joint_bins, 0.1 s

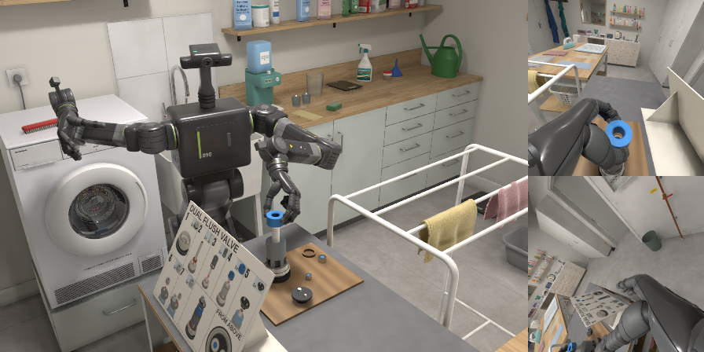R joints 94 133 -48 124 123 -60 94, 251 -448 415, 72 66 -22, 56 -74 -37, 96, tips 15 -12 123, 21 106 124, 4 106 125, -13 107 122, -28 104 102. L joints 80 21 -64 96 36 -80 110, 603 -8 212, 33 -58 -74, -87 -50 0, 45, tips 15 -17 124, 24 -77 125, 6 -78 125, -10 -42 56, -22 -42 51. Torso joints 296. Base. Camera 1668 -505 902, -83 36 -43, 41 91 -3

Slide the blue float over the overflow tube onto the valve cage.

128 128 128 128 128 128 128 255 128 128 128 128 128 128 128 128 128 128 128 128 128 128 128 128 127 127 127 129 127 127 81 128 128 128 128 128 128 128 128 128 128 128 128 128 128 128 128 128 128 128
